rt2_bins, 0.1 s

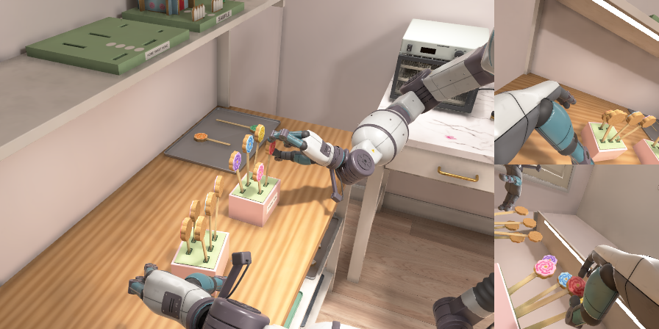R 658 -174 191, 99 -15 -6, 13 50 86, 25, tips 24 26 135, 24 91 137, 8 52 79. L 778 296 162, -2 -82 -57, -100 2 0, 119, tips 21 14 152, 30 -130 154, 6 -130 154. Base. Camera 622 886 786, 7 -85 -53, -99 -11 3

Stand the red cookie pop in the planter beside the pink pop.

0 128 128 126 128 128 128 233 128 128 128 128 128 128 128 128 128 128 128 128 128 128 128 0 128 128 128 128 128 128 128 128 128 128 128 128
